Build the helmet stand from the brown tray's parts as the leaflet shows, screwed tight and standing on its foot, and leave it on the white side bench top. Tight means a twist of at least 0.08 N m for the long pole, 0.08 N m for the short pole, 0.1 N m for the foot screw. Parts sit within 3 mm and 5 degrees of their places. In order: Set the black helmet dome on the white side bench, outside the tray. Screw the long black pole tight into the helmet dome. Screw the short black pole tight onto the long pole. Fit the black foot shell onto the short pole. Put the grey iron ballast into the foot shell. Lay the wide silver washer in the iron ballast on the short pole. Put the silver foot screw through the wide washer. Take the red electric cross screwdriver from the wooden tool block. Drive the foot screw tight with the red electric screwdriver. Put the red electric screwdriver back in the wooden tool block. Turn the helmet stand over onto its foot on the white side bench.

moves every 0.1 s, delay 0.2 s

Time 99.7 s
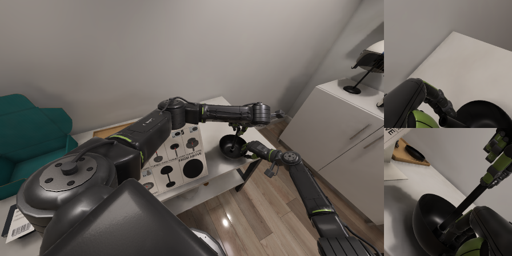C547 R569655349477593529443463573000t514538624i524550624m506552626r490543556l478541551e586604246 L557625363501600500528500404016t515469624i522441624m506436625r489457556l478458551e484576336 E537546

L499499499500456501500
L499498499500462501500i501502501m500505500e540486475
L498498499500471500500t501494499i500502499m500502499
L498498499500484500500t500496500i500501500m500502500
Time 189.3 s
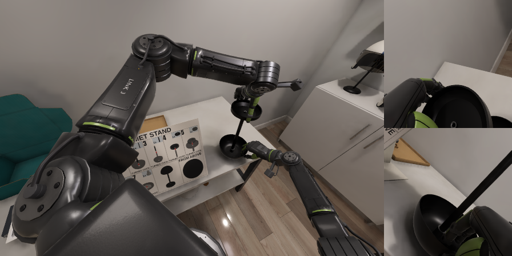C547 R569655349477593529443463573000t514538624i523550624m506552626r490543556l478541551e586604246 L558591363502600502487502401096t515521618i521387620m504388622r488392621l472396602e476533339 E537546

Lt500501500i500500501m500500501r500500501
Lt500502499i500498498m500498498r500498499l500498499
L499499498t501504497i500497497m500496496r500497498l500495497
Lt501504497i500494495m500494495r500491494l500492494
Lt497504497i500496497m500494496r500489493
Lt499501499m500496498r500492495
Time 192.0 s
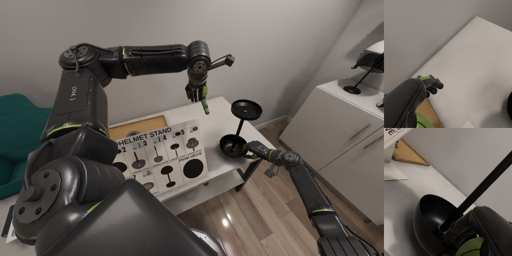C547 R569655349477593529443463573000t514538624i523550624m506552625r490543556l478541551e587604246 L509589365517595475521472406096t515527614i522380615m504380617r487379613l472386595e431539337 E537546

L448511510499492498500
L449513511500492498500
L449515512501492498500
L450517512502491500500
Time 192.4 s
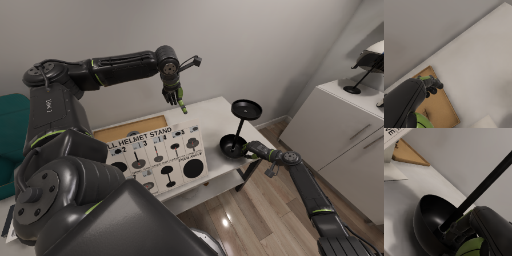C547 R569655349477593529443463573000t514538624i523550624m506552625r490543556l478541551e587604246 L486595370525593474532467411096t515527614i522380615m504380617r487379613l472386595e412546327 E537546

L451520511504490501500
L453524510504489502500
L456528510505488504500
L459531509506487505500
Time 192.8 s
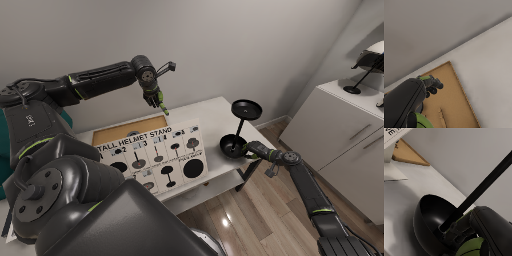C547 R569655349477593529443463573000t514538624i523550624m506552625r490543556l478541551e587604246 L465603375529594480543469415096t515527614i522380615m504380617r487379613l472386595e400552316 E537546

L460533509506487506500
L459532509505486507500
L459530509504486508500
L457528508503485509500
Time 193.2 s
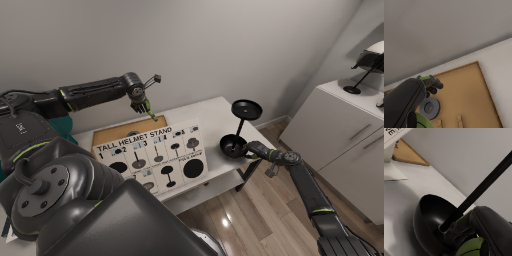C547 R570655349477593529443463573000t514538624i523550624m506552625r490543556l478541551e587604246 L446617381525596492560478423096t515527614i522380615m504380617r487379613l472386595e395555310 E537546

L455525508501485510500
L455523509500484510500
L456522508500484510500
L464523506500487509500
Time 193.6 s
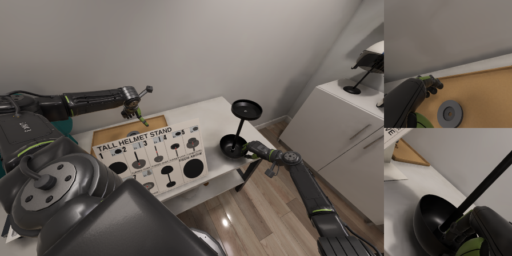C547 R570655349477593529443463573000t514538624i523550624m506552625r490543556l478541551e587604246 L427629385514599500577489437096t515527614i522380615m504380617r487379613l472386595e396555310 E537546

L474526504499491507500
L488526502
L496524499
L500514498
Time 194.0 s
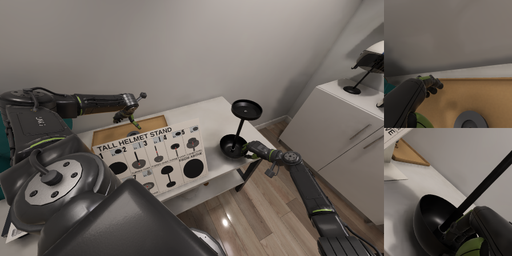C547 R570655349477593529443463573000t514538624i523550624m506552625r490543556l478541551e587604246 L411641389501600500588499453096t515527614i522380615m504380617r487379613l472386595e401555316 E537546

hold
L501498498
L500498498501499500500
hold
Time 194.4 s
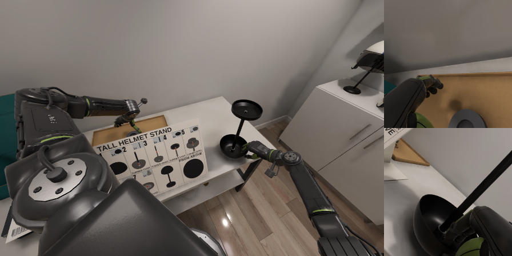C547 R570655349477593529443463573000t514538624i523550624m506552625r490543556l478541551e587604245 L410648389501600500589499454096t515527614i522380615m504380617r487379613l472386595e404556319 E537546

hold
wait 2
L501498499
hold
L501498499
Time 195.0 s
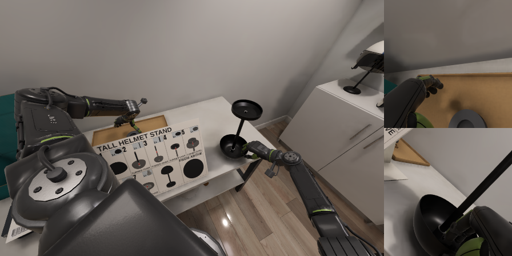C547 R570655349477593529443463573000t514538624i523550624m506552625r490543556l478541551e587604246 L410648389501600500589500455096t515527614i522380615m504380617r487379613l472386595e403556319 E537546

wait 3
Lt500499501i499501501m500501500
Lt500497503i497504504m500517503r500509503l499499499
Lt501493505i496509506m500554493r500543503l500519510
Lt501489507i495512507m501567472r501573479l504555507
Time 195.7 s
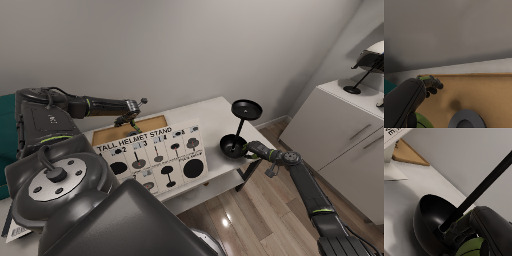C547 R570655349477593529443463573000t514538624i523550624m506552625r490543556l478541551e587604246 L410648389501600500589500455096t515526615i521381616m504381617r487380613l472386595e404556319 E537546

Lt500489506i496510505m502551458r502564454l507571479
Rt501512496m500496499 Lt500493503m502522467r500532458l505548456
Lm501506484r501506477l502518462
Lr501501491l500501484
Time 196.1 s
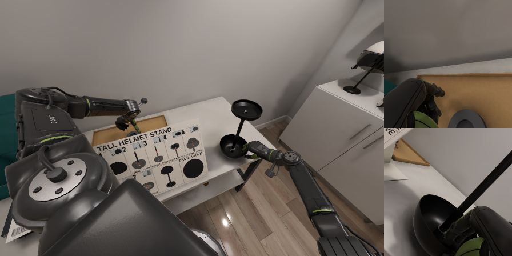C547 R570655349477593529443463573000t514538624i523550624m506552625r490543556l478541551e587604246 L410648389501600500589500455077t515515622i515393623m505454584r488458582l478455589e404556319 E537546

Ll501500495
Lt499500500
Lr500500499l501500498
hold
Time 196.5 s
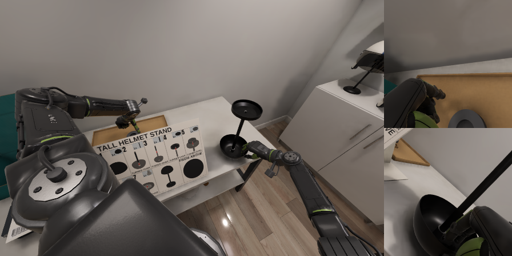C547 R570655349477593529443463573000t514538624i523550624m507552626r490543556l478541551e587604246 L410648389501600500589500455072t516513623i515396624m506456575r490460567l479461561e404556319 E537546

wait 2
L500503498500495500500t500498501i500502501
L499509497500489500500t500493502i500507502m500500498r500499498l500500499
L499513497500486500500t500498501i500502501m500500499r500500499
L499513497500485501500t500492502i500507502m500500499r500500499
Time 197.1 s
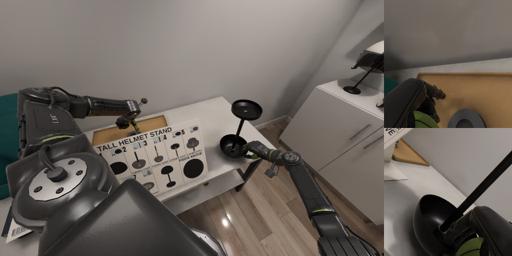C547 R570655349477593529443463573000t514538624i523550624m507552626r490543556l478541551e587604246 L410649389501600501591500459070t515512623i515397625m506456575r490460566l479461560e404557320 E537546

L499513497500486501500t500499500i500499499m500500501r500500501
L499513497500488500500
L499513497500492500500
L500512498
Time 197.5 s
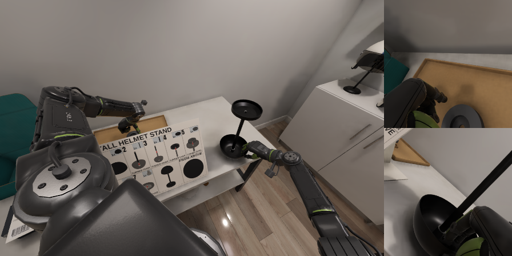C547 R570655349477593529443463573000t514538624i523550624m507552626r490543556l478541551e587604246 L409655388500600500598500479061t515506625i515403626m506456574r490460566l479461559e410559325 E537546

L500511499500499500500t500501500
L500510499
L500505499
hold
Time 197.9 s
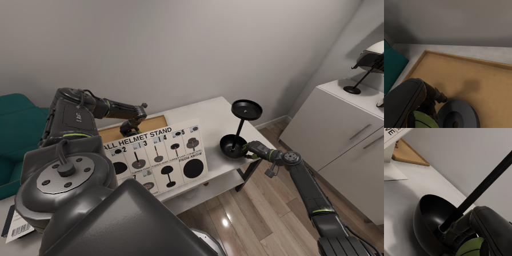C547 R570655349477593529443463573000t514538624i523550624m507552626r490543556l478541551e587604246 L409661388500600500599500484063t515508624i515403626m506456574r490460566l479461559e415562328 E537546

L500498498
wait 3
Rt502512496i499493497m499495497 Lt500488500i500506499
hold
Lt500490500i500506499
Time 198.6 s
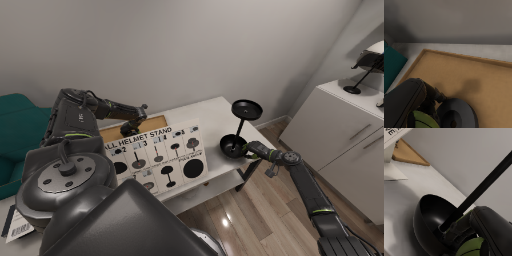C547 R570655349477593529443463573000t514538624i523550624m506552626r490543556l478541551e587604246 L409662388500600500599500484062t515507624i515403626m506456574r490460566l479461559e416563329 E537546

Lt500501500i500499500
Lt500493501i500507502m500500498r500500498l500500499
Lt501485501i501516502m500500497r500500497l501500497
Lt501483501i501518501m500500497r500500497
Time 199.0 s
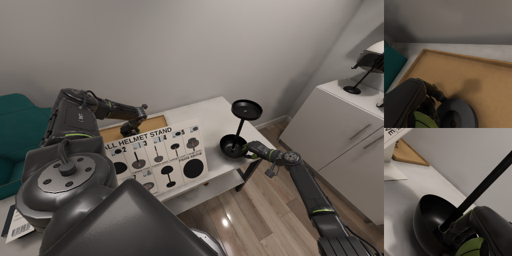C547 R569655349477593529443463573000t514538624i524550624m506552626r490543556l478541551e587604245 L409663388500600500599500484052t515499625i515407626m506456574r490460566l479461559e416563329 E537546

Lt501482500i501519500m500500497r500500497l501499497
Lm500500497r500500497
Li501518500m500500497r500500497l500499498
Lm500500497r500500497l500500498
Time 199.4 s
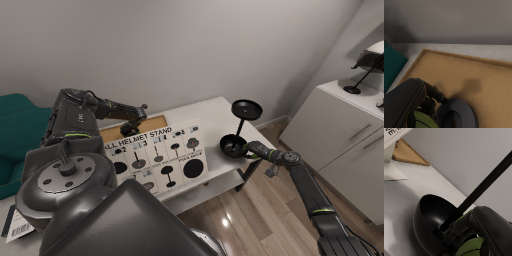C547 R570655349477593529443463573000t514538624i524550624m506552626r490543556l478541551e587604246 L409662388500600500599500484049t515497625i515409627m506456570r490460562l479460556e416563329 E537546

L500493499
L501483499m500500497r500499497l500499498
L503474499500501500500
L509469498500503499500m500500497l500499498
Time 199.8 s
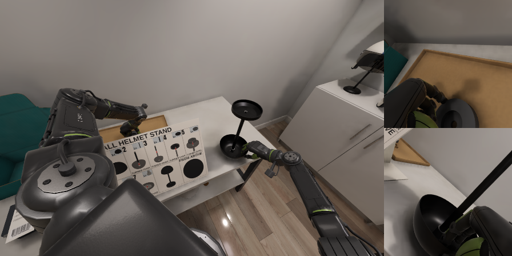C547 R570655349477593529443463573000t514538624i524550624m506552626r490543556l478541551e587604245 L409661388500600500599500484049t515497625i515409626m506456567r490460559l479460553e415563328 E537546

L519469498500505499500
L531469498499509499500m500499498r500499499l500499499
L540468498499511498500e498491500
L544466498499512498500e501491502
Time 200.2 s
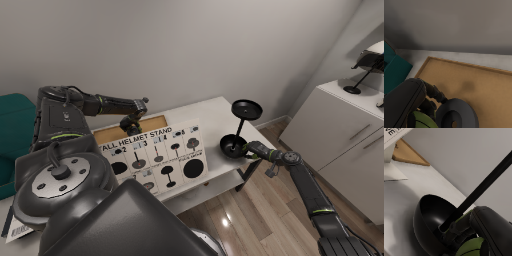C547 R570655349477593529443463573000t514538624i524550624m506552626r490543556l478541551e587604245 L415649387501600500598499479049t515497625i515409626m506456563r490459557l478459551e410558325 E537546

L543466498499513498500r499498499
L543467498498513498500
L543467498498512498500
L543467498499512498500
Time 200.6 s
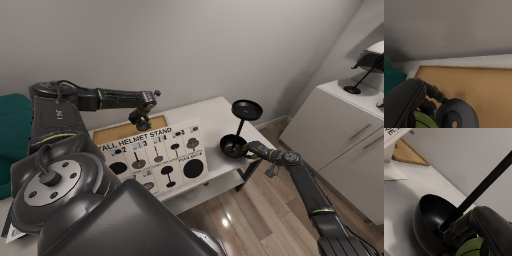C547 R569655349477593529443463573000t514538624i524550624m506552626r490543556l478541551e587604245 L433636387504600498592496461050t515497625i515409626m506455562r490457556l478458551e409555325 E537546

L543466497499513498500
L543465496500513498500
L542465495500512498500
L542464494501513498500
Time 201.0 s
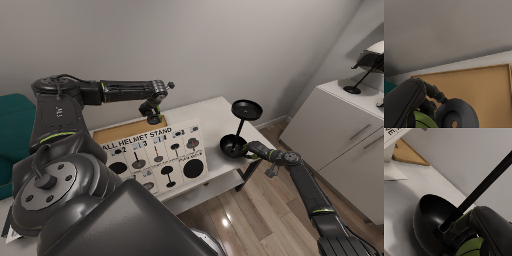C547 R569655349477593529443463573000t514538624i524550624m506552626r490543556l478541551e587604245 L452623387506600495583492445050t515497625i515409626m506455562r489457555l478458551e412553327 E537546

L541464494502513498500e513488508
L539464492502513498500
L539463491503513498500
L540463490503514498500
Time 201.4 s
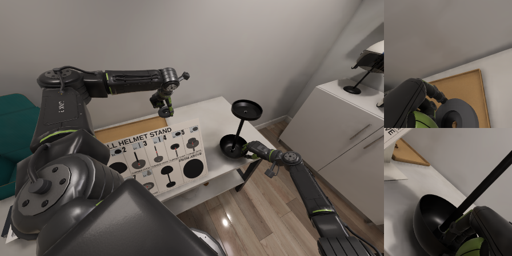C547 R569655349477593529443463573000t514538624i524550624m506552626r490543556l478541551e587604245 L469609385507600496571492430050t515497625i515409626m506455562r489457555l478458551e417549330 E537546

L540464489504513498500
L540466487504513498500
L543469485504514498500e520485508
L544473483504514498500
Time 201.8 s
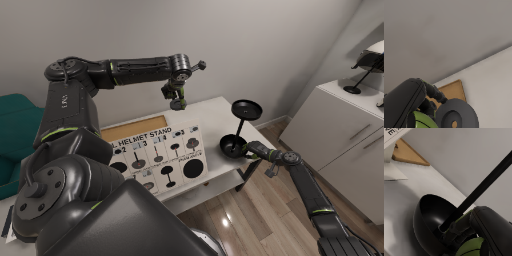C547 R569655349477593529443463573000t514538624i524550624m506552626r490543556l478541551e587604245 L486594381509600499556494417050t515497625i515409626m506455562r489457555l478458551e423545333 E537546

L545478481504513498500
L546483478504512498500
L547488477503512498500
L548490477503513497500e531491507
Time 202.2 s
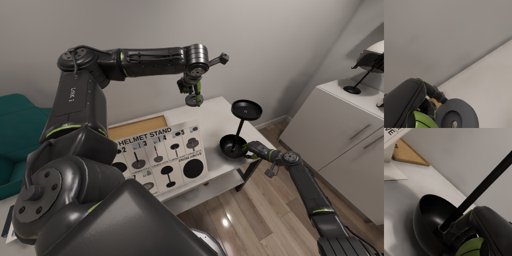C547 R569655349477593529443463573000t514538624i524550624m506552626r490543556l478541551e587604245 L505585374512599503538498407050t515497625i515409626m506455562r489457555l478458551e432539337 E537546

L549491480502513499500e535490506
L550491483502513501500e540490505
L552493486501514503500e543493504
L553493490500515505500e547493501
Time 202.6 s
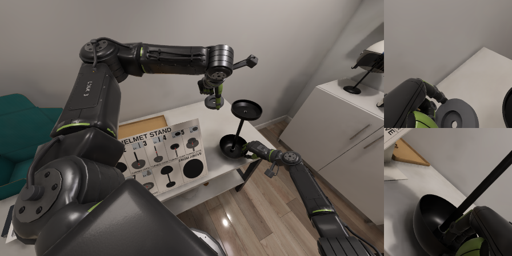C547 R569655349477593529443463573000t514538624i524550624m506552626r490543556l478541551e586604245 L526581366514599504520501402050t515497625i515409626m506455562r489457555l478458551e445535340 E537546

L551494494500515507500e548494498
L549494496500514507500e547495495
L540499496500512506500e539500495
L526506497500508504500e527503496
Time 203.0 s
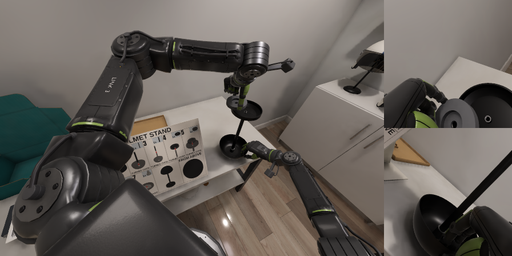C547 R569655349477593529443463573000t514538624i524550624m506552626r490543556l478541551e586604245 L548580363506600501498501400050t515497625i515409626m506455562r489457555l478458551e465532341 E537546

L512512498500504502500
Rt503512496i497493497 L503514499
L499512499
hold
